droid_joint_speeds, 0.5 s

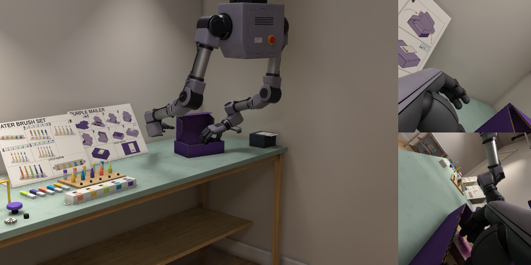R joints -8 -9 82 56 -71 -117, 333 -15 50, 29 38 -88, -6 92 38, 46, tips 15 17 124, 23 78 125, 5 77 125, -14 78 122, -35 79 110. L joints -2 17 73 111 -50 -23, 447 173 156, 11 -97 -20, -99 -11 0, 47, tips 15 -16 125, 23 -78 125, 5 -78 125, -14 -79 121, -35 -78 109. Torso joints 751. Base. Camera -1883 1851 693, 76 -62 -19, -63 -78 0

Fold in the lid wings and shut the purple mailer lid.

[-0.29, 0.06, 0.69, -0.02, -0.27, 0.35, 0.48, -0.011, 0.024, -0.001, 0.000, 0.000, 0.000, 0.000, 0.000, 0.000, 0.000, 0.000, 0.000, 0.000, 0.000, 0.000, 0.18, -0.06, 0.03, -0.28, -0.23, -0.27, 0.41, 0.000, 0.009, 0.000, 0.000, -0.009, 0.001, 0.000, -0.008, 0.002, 0.000, -0.008, 0.001, -0.003, -0.009, -0.001, 0.001, 0.000, 0.000, 0.000]
